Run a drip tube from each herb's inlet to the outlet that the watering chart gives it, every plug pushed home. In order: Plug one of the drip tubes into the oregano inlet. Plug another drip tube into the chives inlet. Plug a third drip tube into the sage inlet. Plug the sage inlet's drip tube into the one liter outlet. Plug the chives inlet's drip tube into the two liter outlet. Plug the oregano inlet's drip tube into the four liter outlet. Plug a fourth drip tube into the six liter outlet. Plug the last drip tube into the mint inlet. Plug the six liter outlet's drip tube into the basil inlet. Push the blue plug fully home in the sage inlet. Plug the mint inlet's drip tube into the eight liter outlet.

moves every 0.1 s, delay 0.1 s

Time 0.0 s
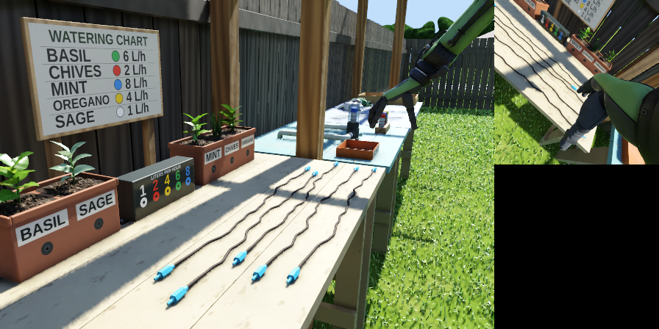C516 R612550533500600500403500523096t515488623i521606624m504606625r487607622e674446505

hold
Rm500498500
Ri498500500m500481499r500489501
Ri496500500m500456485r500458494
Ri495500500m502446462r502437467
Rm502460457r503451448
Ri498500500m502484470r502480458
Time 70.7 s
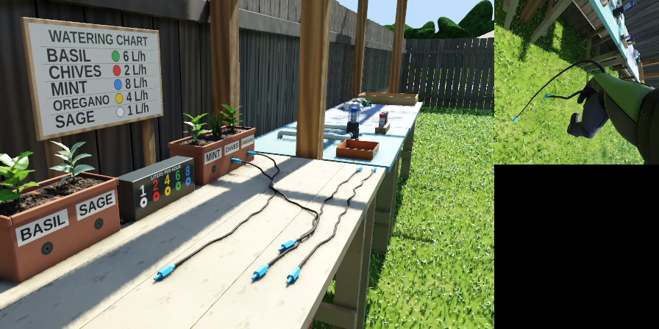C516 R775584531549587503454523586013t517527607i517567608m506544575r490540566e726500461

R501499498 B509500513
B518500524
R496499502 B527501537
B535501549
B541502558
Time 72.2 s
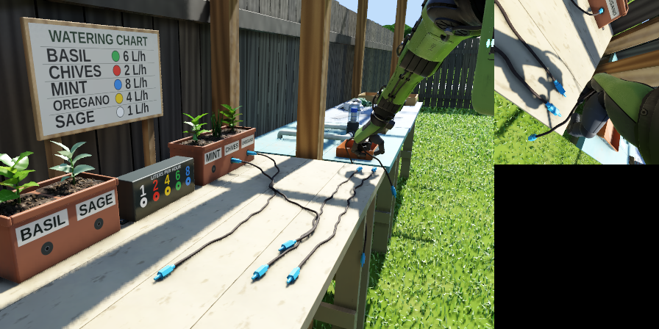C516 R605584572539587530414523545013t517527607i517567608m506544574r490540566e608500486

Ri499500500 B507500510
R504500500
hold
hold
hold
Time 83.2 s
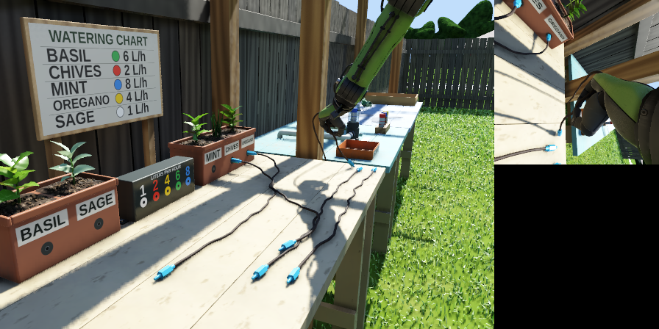C516 R575563560534586539443486581000t517539606i519554607m506545563r490543556e597466485

R469493460511512508500
R469491457510511509500
R470489455508510509500
R471487455506509509500
R472488454504508510500
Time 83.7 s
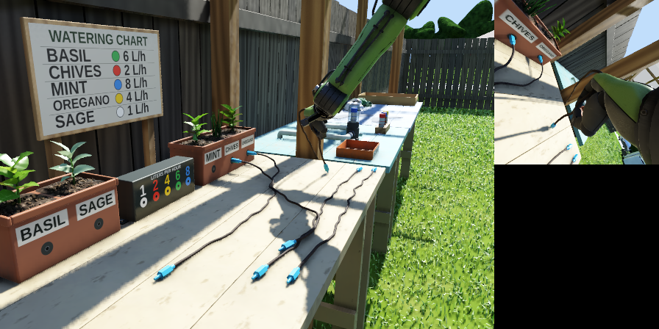C516 R558559539529583547465463586000t517539606i519554607m506545563r490543556e594468485

R473489454501507511500
R475490453499507512500
R476492452497507512500
R477495451495507513500
R478497451493507514500
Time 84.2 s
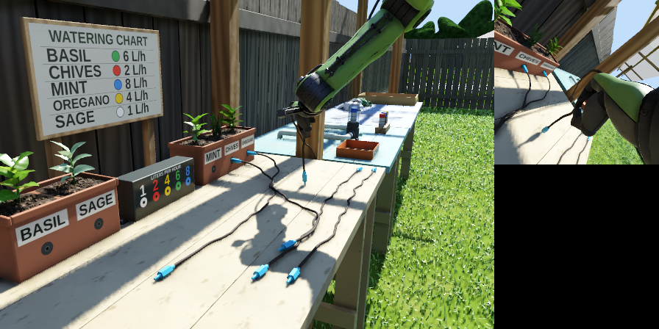C516 R542554512517588544488458590000t517539606i519554607m506545563r490543556e593474482

R478499451491507514500
R478500451490508513500
R479502452489508513500
R479503452488507513500
R480503453488507513500
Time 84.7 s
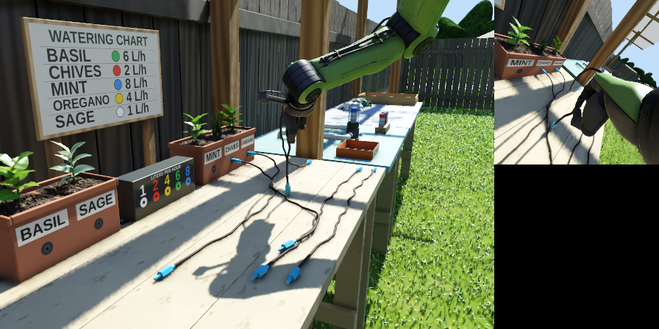C516 R531553488500596528508472596000t517539606i519554607m506545563r490543556e593488474

R480503455488507512500
R481503459488506510500
R484503464490505508500
R487503471492504507500
R490502478494503505500
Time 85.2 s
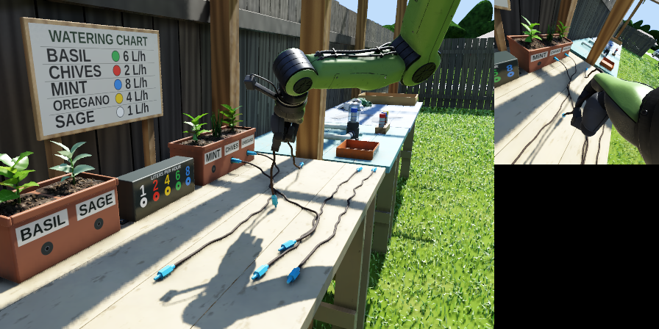C516 R520555465483598509523495597000t517539606i519554607m506545563r490543556e591503462

R494501488496502503500
hold
R500500499
hold
hold
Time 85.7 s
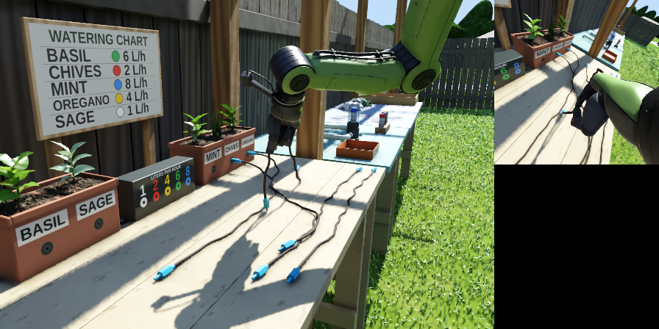C516 R517555459478598503526502597000t517539606i519554607m506545563r490543556e590506458

R499490497501496501500
R498478493502491503500
R497467490502487505500
R496462488503486507500
R495462488503487506500
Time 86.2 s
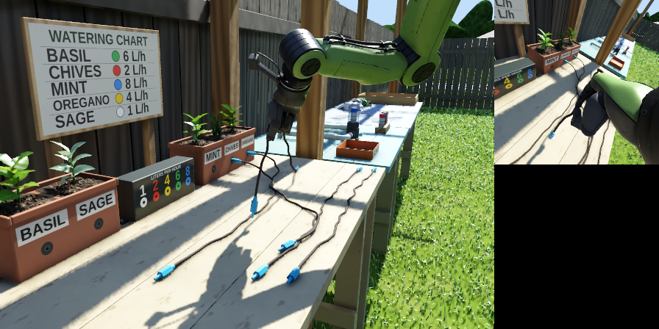C516 R516545456473596503512501599000t517539606i519554607m506545563r490543556e591503462

R495466489503489505500
R496473491502492504500
R498479493502495503500
R499488496501497502500
hold
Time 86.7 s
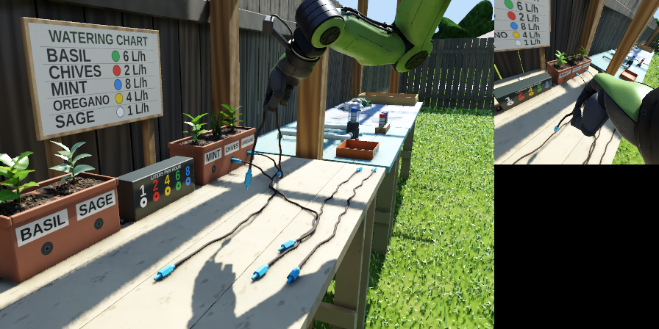C516 R514530451465594502497497600000t517539606i519554607m506545563r490543556e590496469

hold
hold
hold
hold
B500500493
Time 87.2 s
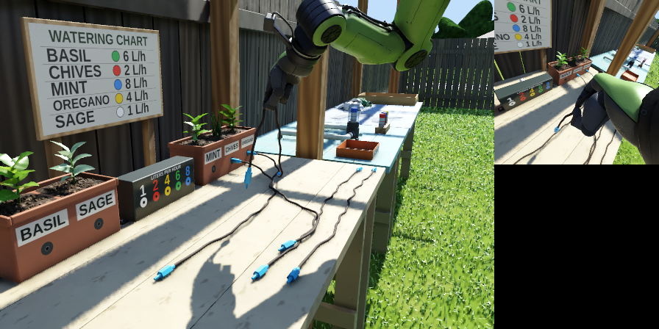C516 R514530451464593502496497600000t517539606i519554607m506545563r490543556e589495470

B500500480
B500500464
B500500451
B500500440
R502499500 B500500431
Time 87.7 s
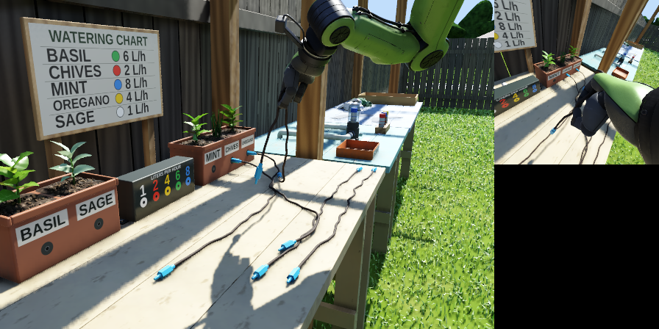C516 R522530459465593505506497600000t517539606i519554607m506545563r490543556e599495471

B500500427
B500500426
R500500500 B500500428
B500500434
B500500444
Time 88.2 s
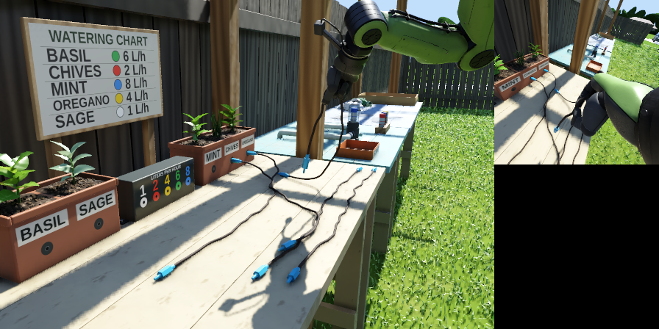C516 R549530478467593514531497595000t517539606i519554607m506545563r490543556e627495470

B500500456
R499499500 B500500469
B500500484
R498499500 B506500498
B520500507
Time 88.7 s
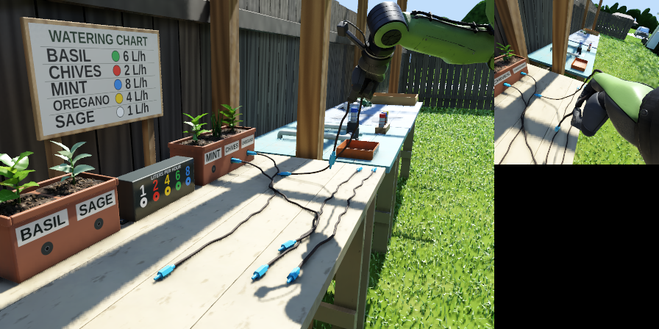C516 R566530486469593519545497589000t517539606i519554607m506545563r490543556e642495466

R497500500500500499500 B536500512
B546501514
R493502502 B548501515
B542501511
B529500506
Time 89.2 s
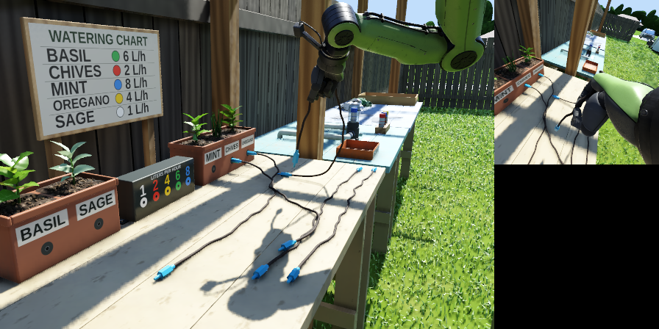C516 R540530490470594517541497591000t517539606i519554607m506545563r490543556e620496473

hold
hold
hold
hold
hold
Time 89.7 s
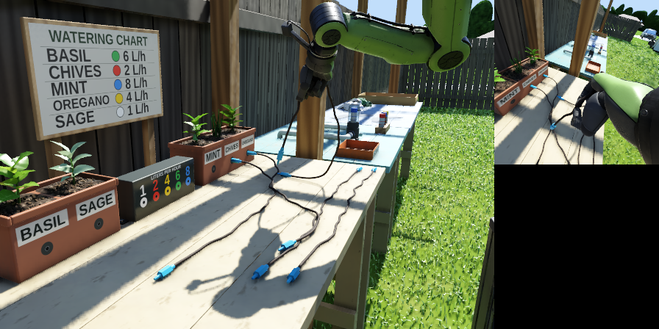C516 R537530491469593517540497591000t517539606i519554607m506545563r490543556e612496475

hold
hold
hold
hold
hold
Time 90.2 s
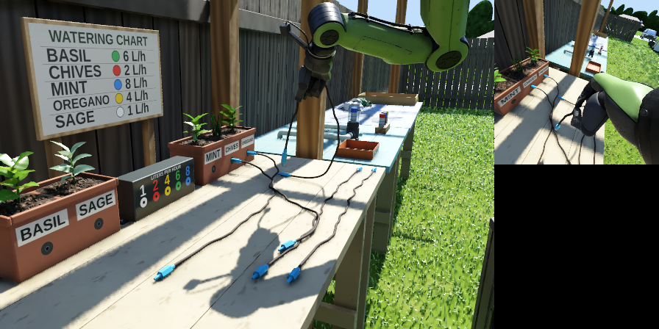C516 R536530491469594517540497592000t517539606i519554607m506545563r490543556e612496475

hold
R499502500
R500507500e500508500
R501515499e500516500
R500522499e500522500
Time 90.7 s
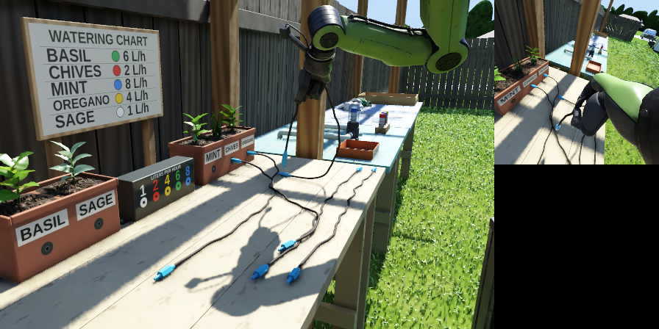C516 R536532491469594517540497591000t517539606i519554607m506545563r490543556e612497475

R499527500e501524499
R499528500e501524498
R500526499e501523499
R500524499e501523499
R500523499e500523500
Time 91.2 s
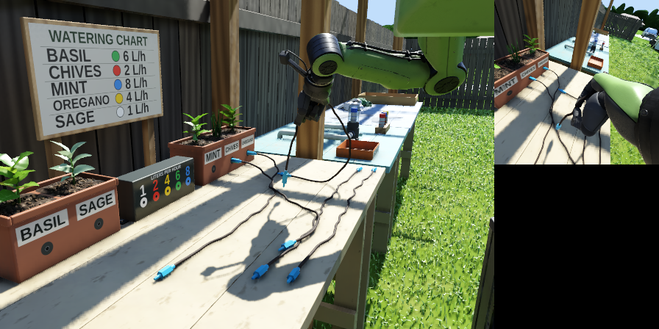C516 R536546491469594516540497592000t517539606i519554607m506545563r490543556e613509475

R499523499e500523500
R499522499e499523500
R499518499e498523501
R500511499e498517501
hold
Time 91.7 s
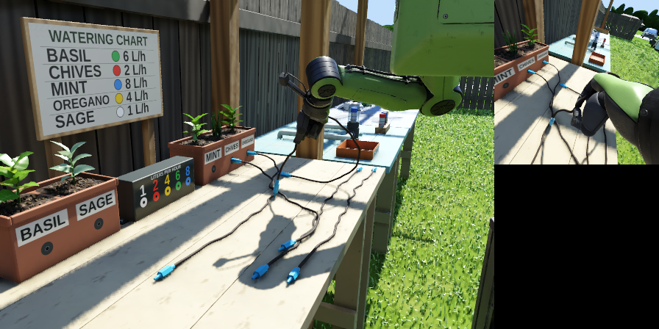C516 R536557491469594517540497592000t517539606i519554607m506545563r490543556e612521475

R500501500
hold
hold
hold
hold
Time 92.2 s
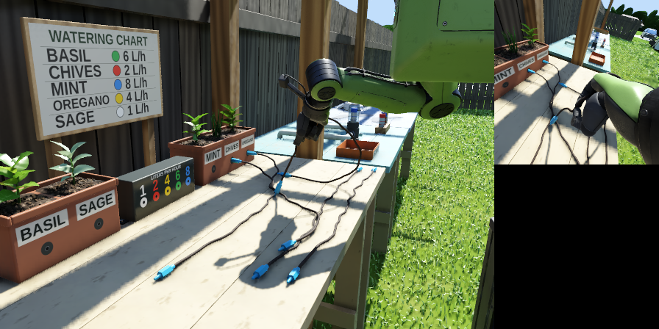C516 R536557491469594517540497592000t517539606i519554607m506545563r490543556e612523475

hold
R503502504501500499500t502511494i502492496
R507503508503501499500t501503500i500499501m500500502r500499502
R512504512504502498500t499486507i497516507m500499506r500498506
R516504515504503498500t496473509i495528509m500498509r500498507
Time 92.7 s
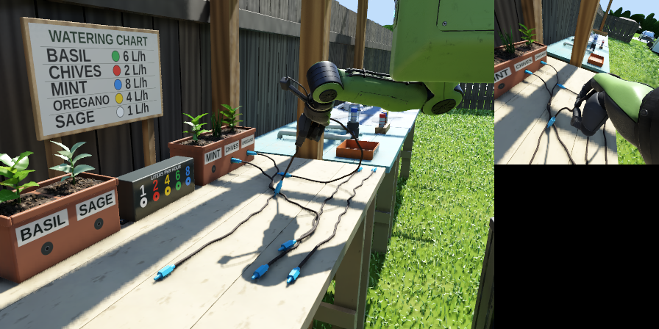C516 R538558493470593520541494591000t517538608i520555608m506545564r490542557e613521476

R518504517505504497500t497476506i496529506m500499508r500498507
R520503519506506497500t497483502i497521502m500500508r500500505
R520503521507507498500t499493500i498513500m500501506
R519504524507508499500
R517504525507507500500t501499500i500502500
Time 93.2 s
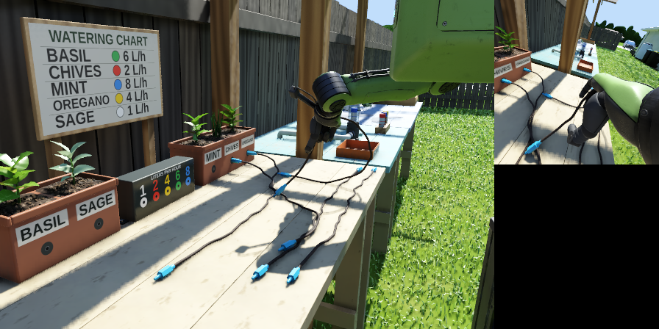C516 R548560504477592532549483585043t513510615i514591616m506544577r490540566e617510483

R515505525506507500500t502500500i500499500
R513506524505505500500i500497500m500500499
R512507523505502501500i500496500m500500498
R510505522504499500500i500495500
R508503520504497498500i501496500m500499498
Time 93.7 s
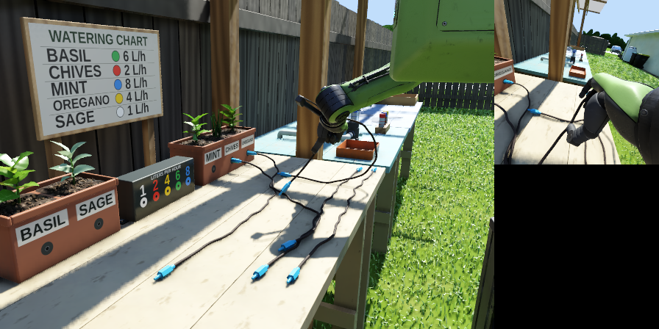C516 R556563517479588543556474579042t515510615i514589616m506544576r490541566e617500488

R505501518503496497500i501496500
R502499514503495497500
R501499507i500498500m500500499
hold
R500500500
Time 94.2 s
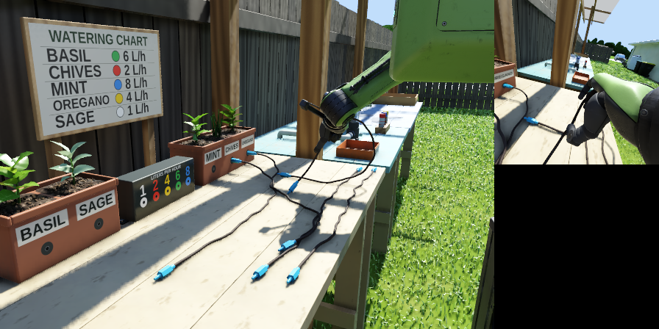C516 R558564524479586546550469581039t515510615i515584616m506543574r490541566e614490493

hold
hold
R499500501500502501500t500496506i500509509
R497500503500504503500t499485509i500519508
R494500507500506504500t500483507i501511506
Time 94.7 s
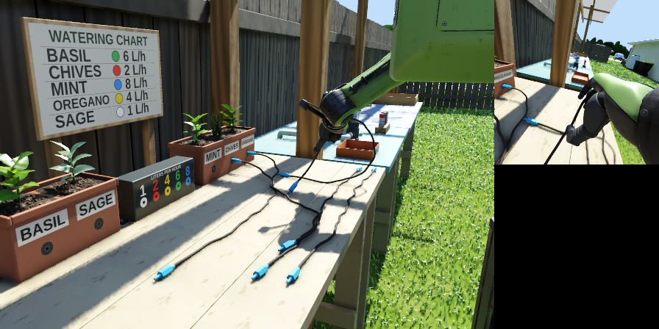C516 R557564525479586547552469580046t515507619i515591623m506543574r490541566e615491493

R492500509500507504500t502489503i502503501m500500501
R489499511500506503500t500496500i501496501
R487498513500505502500t499499500i501496501
R486498515499504500500t499499500
R486498516499503499500i501497501
